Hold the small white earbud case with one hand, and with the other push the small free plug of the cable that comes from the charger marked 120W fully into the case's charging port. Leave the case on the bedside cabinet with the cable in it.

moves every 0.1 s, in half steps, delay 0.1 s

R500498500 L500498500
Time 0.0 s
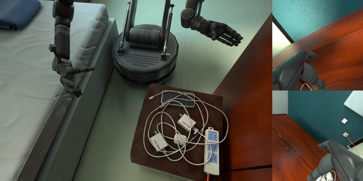C560 R440622337596483479475472407096t515488623i521606624m504606625r487607622l472604602e395619442 L584625380510484402402482493096t515512623i521394624m504394625r487393622l472396602e579608492

R499508502e494504498 L499506502e486506504
R501526502502500501500e484518497 L499522502502500501500e465520513
R499548502502500499500e474536497 L501540502e452534515
R500556500e471548494 L500550500e450542513
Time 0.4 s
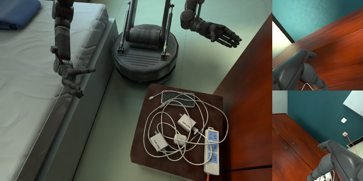C560 R440626337596483479475473407096t515488623i521606624m504606625r487607622l472604602e394621442 L584628380511485402402481492096t515512623i521394624m504394625r487393622l472396602e576609494

R500556500e471550494 L500554500501500498500e452544507
R500542500e470546495 L500544500e461538505
R500532500e470544497 L501536502e463534504
R500514500498500501500e465540498 L501522502498500501500e465530506
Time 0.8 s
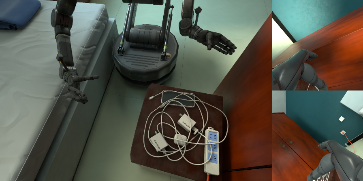C560 R439638337596482479475473407096t515488623i521606624m504606625r487607622l472604602e388631441 L584639380510486402402482492096t515512623i521394624m504394625r487393622l472396602e566618495

R499496502e470520497 L501506502e467520507
R501488502e484502497 L500496500498500501500e478508504
Re497494497
L501502502
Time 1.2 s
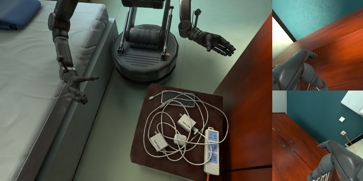C560 R439638337596483479475472407096t515488623i521606624m504606625r487607622l472604602e382636441 L584640380510484402402481493096t515512623i521394624m504394625r487393622l472396602e560622497

R500504500500500500500
hold
Lr500501500
Li501500500m501500500r500518501l500505503
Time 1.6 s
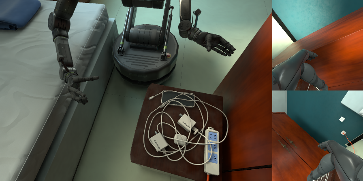C560 R439638337596483479475472407096t515488623i521606624m504606625r487607622l472604602e382636440 L584641380511484402402481493096t515512623i521394624m504394625r487393622l472396602e560622497

Li502500500r501547490l503533506
Lm502500500r502563461l507560489
Li502500500r502545449l507558460
Lr501519456l502531454
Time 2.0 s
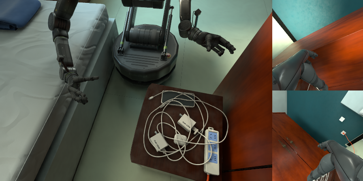C560 R439638337596483479475472407096t515488623i521606624m504606625r487607622l472604602e382636440 L584641380511484402402481493096t515512623i523395624m505394625r489452599l477444602e560623497

Lr501503480l501506468
Lr501501494l500499489
Lr500500498l501500496
R502498501i499500500m500495500r500499500
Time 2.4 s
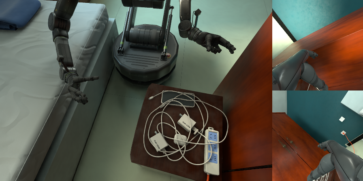C560 R439638337596483479475472407096t515488623i521606624m504606625r487607622l472604602e382636440 L584641380511484402402481493096t515512623i524395624m506394625r490460568l478461561e560623497

Ri497500500m500471496r500482501l500495503 Lr500500499
Ri495500500m501446477r501452490l503467506
Ri495500500m502447460r502437461l507440489
Rm502468455r502455449l507442460
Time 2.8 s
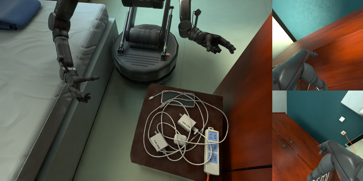C560 R440638337596483479475472407081t515488623i517605624m505564613r488572618l474584609e382636440 L584641380511484402402481493096t515512623i524395624m506394625r490460566l479461560e560623496

Rm501489470r501481459l502469454
Rl501494468
Rr501500496l501501491
Rr501500498l501500498
